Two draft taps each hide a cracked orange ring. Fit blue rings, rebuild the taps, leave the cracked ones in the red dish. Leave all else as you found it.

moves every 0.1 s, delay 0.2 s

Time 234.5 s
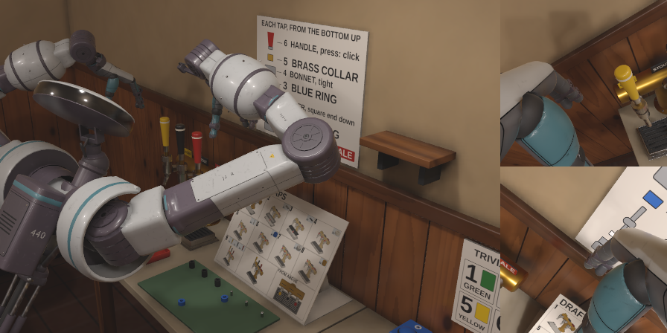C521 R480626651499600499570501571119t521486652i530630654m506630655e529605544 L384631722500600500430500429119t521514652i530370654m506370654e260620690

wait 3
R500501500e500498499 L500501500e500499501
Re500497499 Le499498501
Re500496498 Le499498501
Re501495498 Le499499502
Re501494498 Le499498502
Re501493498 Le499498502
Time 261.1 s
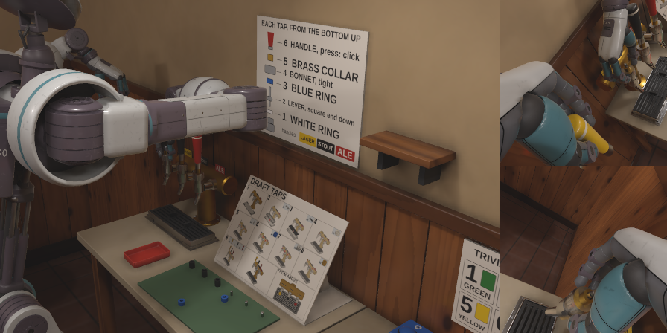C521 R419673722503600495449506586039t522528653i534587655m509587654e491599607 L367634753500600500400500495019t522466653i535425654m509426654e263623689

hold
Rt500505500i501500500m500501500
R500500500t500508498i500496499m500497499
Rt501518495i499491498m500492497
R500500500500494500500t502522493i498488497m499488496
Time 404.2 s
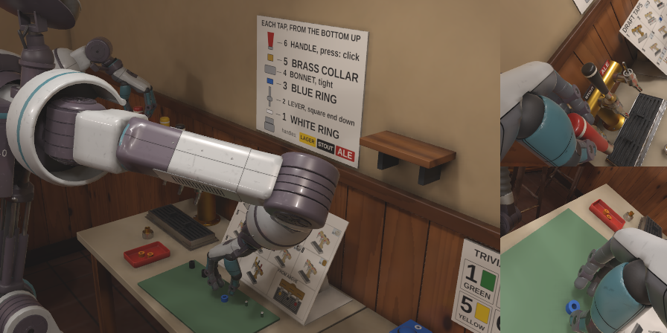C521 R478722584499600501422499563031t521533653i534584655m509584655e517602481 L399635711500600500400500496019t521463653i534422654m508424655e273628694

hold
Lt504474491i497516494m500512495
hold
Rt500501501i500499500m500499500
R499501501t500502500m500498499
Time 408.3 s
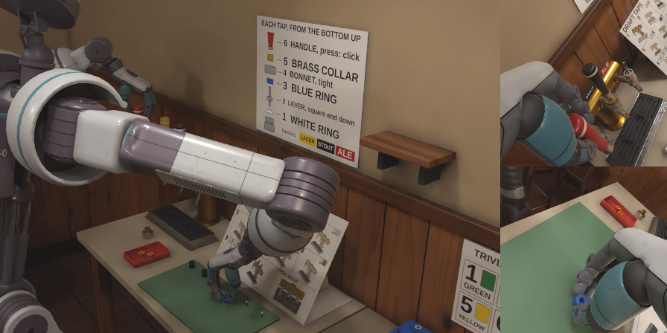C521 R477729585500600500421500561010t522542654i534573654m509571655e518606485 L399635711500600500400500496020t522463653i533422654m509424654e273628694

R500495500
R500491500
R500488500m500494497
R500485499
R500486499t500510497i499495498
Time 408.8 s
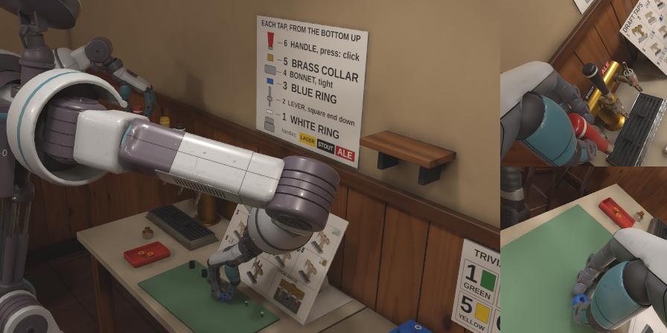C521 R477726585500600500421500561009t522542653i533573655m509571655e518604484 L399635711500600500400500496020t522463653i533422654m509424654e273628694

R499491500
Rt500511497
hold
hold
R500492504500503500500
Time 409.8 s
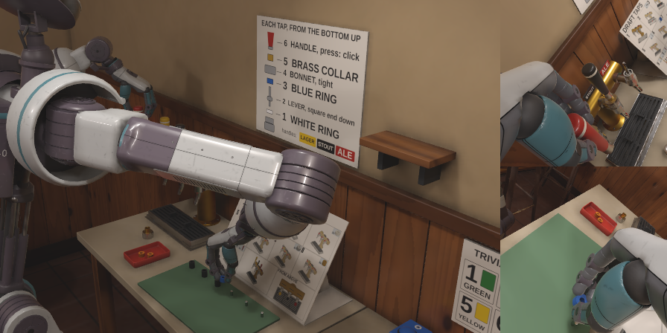C521 R474712594500600500430500571009t522542654i533572654m509570655e519599485 L399635711500600500400500496020t522463653i533422654m509424654e273628694

R488470543500515501500
R487470542501516500500
R487469541501516500500
R487468541501516500500
R487468541501516500500e505500531
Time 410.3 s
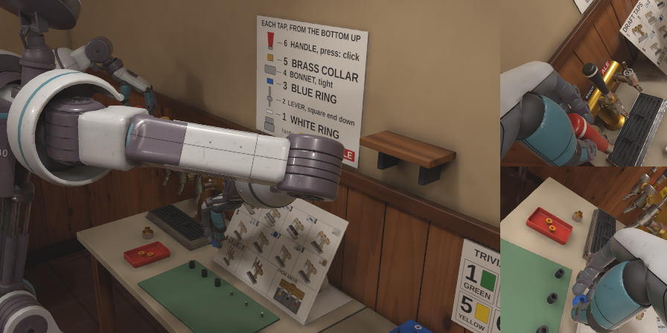C521 R468696616500600499453501588009t522542653i533572654m509570655e523597499 L399635711500600500400500496020t522463653i533422654m509424654e273628694

R487468541501516500500
R487467541501516500500
R487469540500516500500
R489468541500516499500
R489469542501516499500e501495547
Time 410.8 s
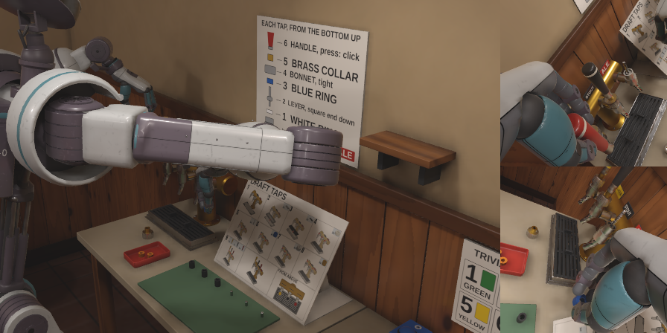C521 R461679638499600499481501598009t522542653i533572654m509570655e526597518 L399635711500600500400500496020t522463653i533422654m509424654e273628694

R489471543501516500500
R489473544500515500500
R490476546500515499500
R490479548500515499500e491494556
R492485546500514499500e488494553
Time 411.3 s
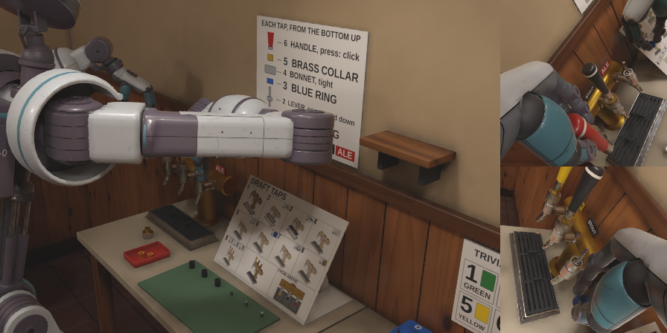C521 R455664662499600499509501600009t522542653i533572654m509570655e524595545 L399635711500600500400500496020t522463653i533422654m509424654e273628694

R493490542501513499500e488496547
R496497529501510500500
R498503516500506500500
R500502506
R500501501
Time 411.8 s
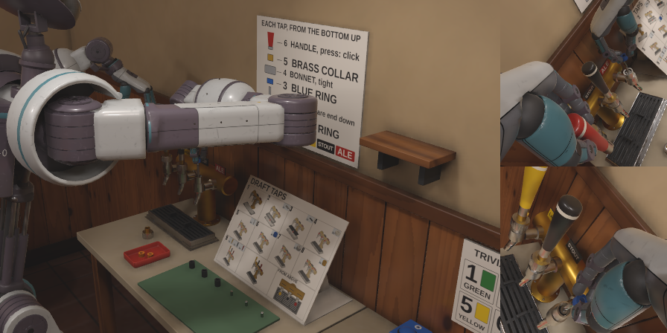C521 R451660680499600499530501596009t522542653i533572654m509570655e518594566 L399635712500600500400500496020t522463653i533422654m509424654e273628694

R500501500501500499500
R500501500
hold
hold
R500501499
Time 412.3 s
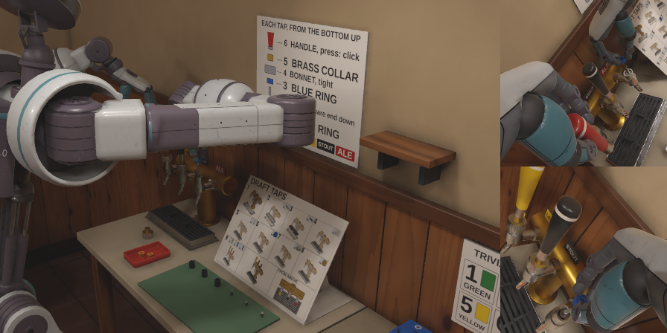C521 R451660680500600500530500595009t522542653i533572654m509570655e518594566 L399635711500600500400500496020t522463653i533422654m509424654e273628694

R500503499
R500505500
R500505500
R500506500
R500506500t499511497
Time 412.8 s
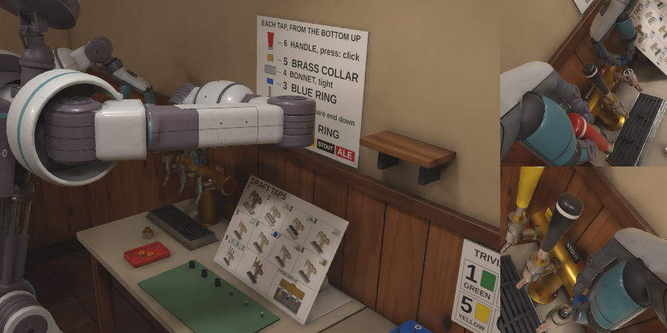C521 R452662680500600500530500595009t522542653i533572654m509570655e518595566 L399635711500600500400500496020t522463653i533422654m509424654e273628694

R499506500
R500505500
R500503500
hold
hold
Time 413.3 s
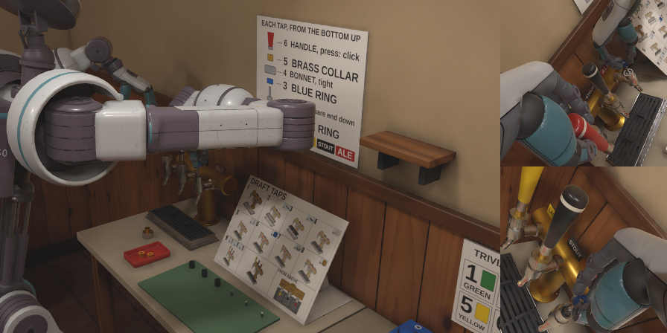C521 R451664680500600500530500595009t521542654i533572654m509570655e518597566 L399635711500600500400500496020t522463653i533422654m509424654e273628694

R500506500
R500512500
R500516500
R500516500e499506500
R500515500
R500512500t499509497i500497499m500496498
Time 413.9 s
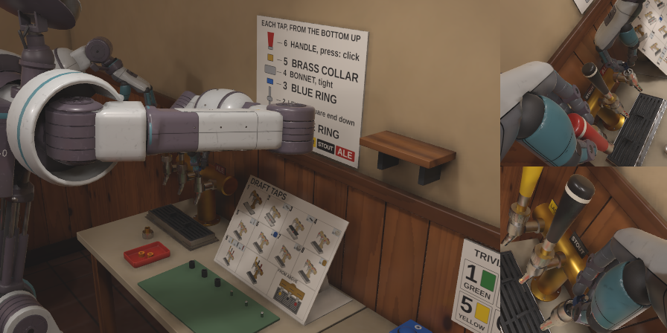C521 R451669680500600500530500595009t521542654i533572654m509570655e517600566 L399635711500600500400500496020t522463653i533422654m509424654e273628694

R499509499t500503499i500499499m500498499
R500504500t500499500i500501500m500501500 Lt502473491i498515495
hold
Rm500502501
Rt500500499i500502500m500503501
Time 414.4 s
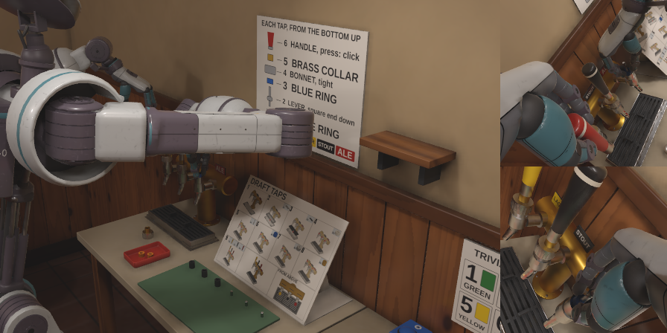C521 R451673680500600500530500595011t522540654i533573654m509570654e517602566 L399635711500600500400500496019t522463653i534422654m509424655e273628694

Rt500498500i500504500m500505501
Rt500496499i500505500m500508501
Rt500496500i500503500m500509502
Rt500498500i500501500m500509502
R500501500i500499500
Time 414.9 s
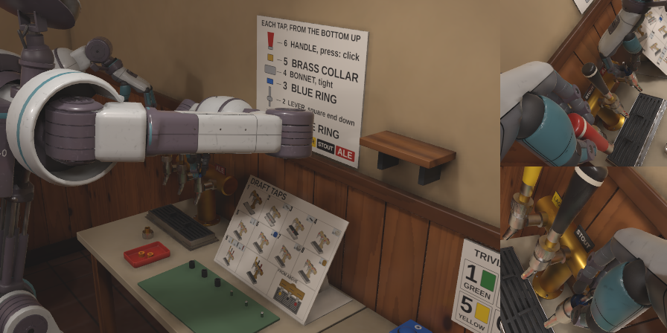C521 R451674680500600500530500595018t522537653i533577654m509573653e517602566 L399635711500600500400500496019t522463653i534422654m509424655e273628694

Rt500501500m500506503
Rm500501500
Rt500502500i500501501m500499500
Rm500498499
R500499500t500499500i500503500m500501499
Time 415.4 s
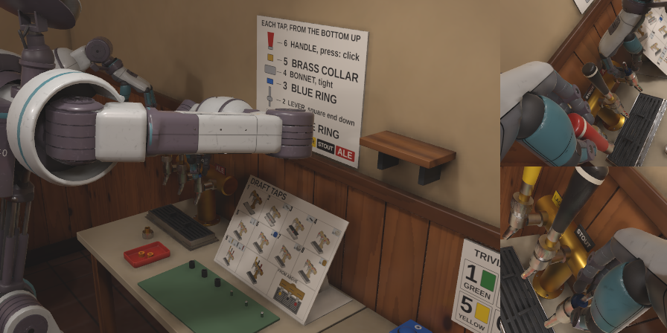C521 R451674680500600500530500595021t522537653i533578655m509580655e517602566 L399635711500600500400500496019t522463653i534422654m509424655e273628694

R500493500t500495500i500506500m500505499
R500486500t500491500i500509500m501508500
R500480500500499500500t500489500i500511500m500510500
R498478499499497500500e502485499
R492475498499495500500e502482501
R485476496499493501500m500502500e501483502
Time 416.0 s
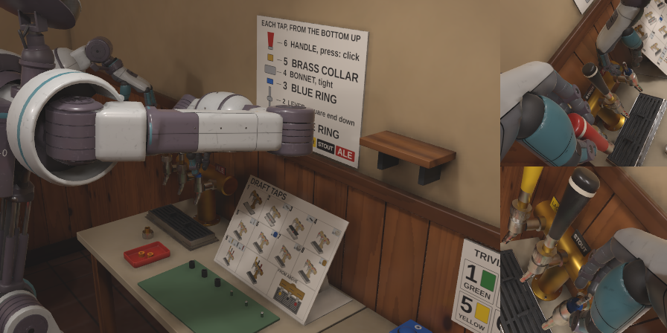C521 R451668680500600500529500596040t521528653i533588655m509588654e518598566 L399635711500600500400500496019t522463653i534422654m509424655e273628694

R478487492499491501500e500490502
R474501488499490500500
R471520486498489500500
R471534488498487500500
R474542494499486501500e495522508
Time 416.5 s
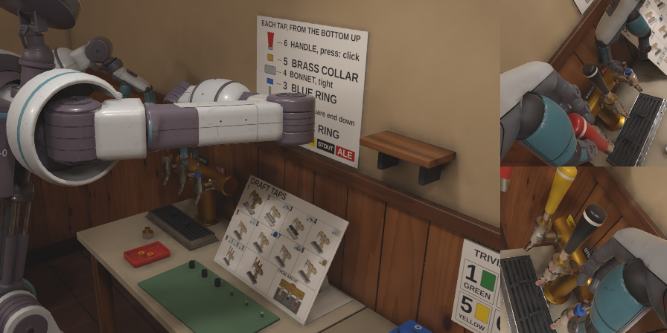C521 R441662676500600499514501599046t521525653i533591654m509591654e517595567 L399635711500600500400500496019t522463653i534422654m509424655e273628694

R475545501499486501500e493522511
R475546506499487501500e489524516
R475545510500487500500e487524519
R474544512500487500500e485524521
R474544513500487500500e484523522
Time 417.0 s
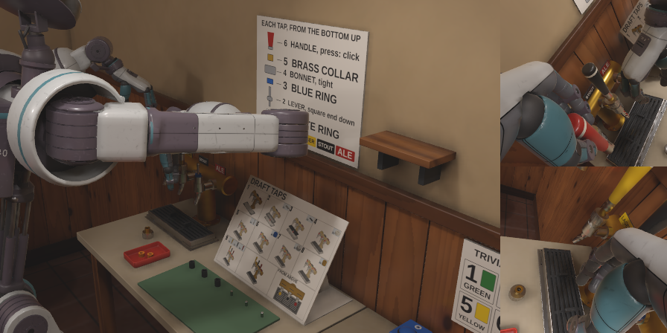C521 R427684675501600496489504599046t521525653i533591654m509591654e513607575 L399635711500600500400500496019t522463653i534422654m509424655e273628694

R474543514500487500500
R473544513500487501500
R474542510500488501500
R476539507500489500500e482518519
R481530504500491500500e486512515
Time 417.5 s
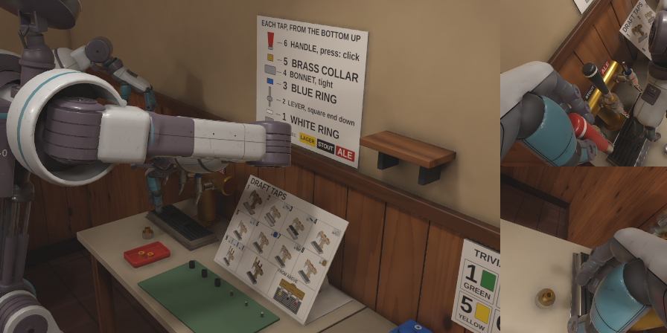C521 R413708681502600495465505594046t521525653i533591654m509591654e503619587 L399635711500600500400500496019t522463653i534422654m509424655e273628694

R488521502501494500500e490509509
R495510501
hold
hold
R500501499
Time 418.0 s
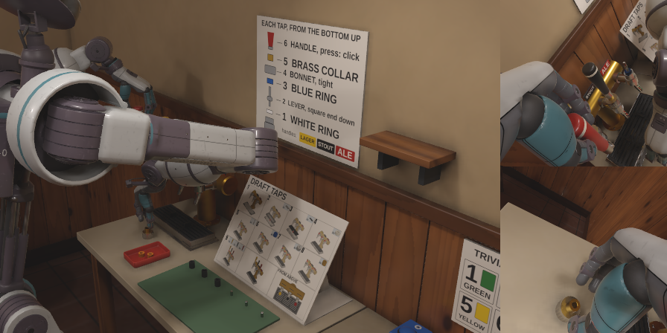C521 R405720683503600496455505589046t521525653i533591654m509591654e498623592 L399635711500600500400500496019t522463653i534422654m509424655e273628694

R500502500
R499507499
R499514497
R500519497
R501519500500500500500t500503500i500499500m500499500
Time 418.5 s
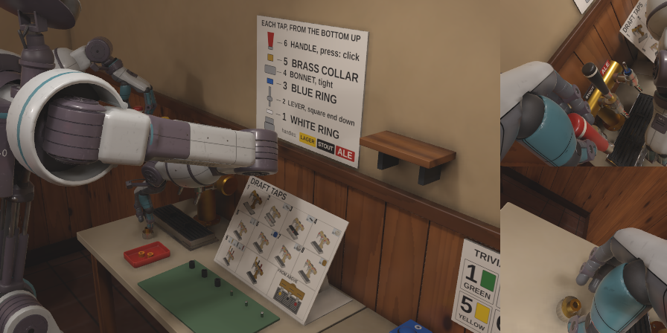C521 R405722682502600496455505589046t521525653i533591654m509591654e497626591 L399635711500600500400500496019t522463653i534422654m509424655e273628694

R500517500t500504500i500496500m500495500
R500514500t500508499i500497500m500497500
R500508500t500501500i500499500m500499500
Rt499500500m501500500
Rt500506499i500496500m500496499
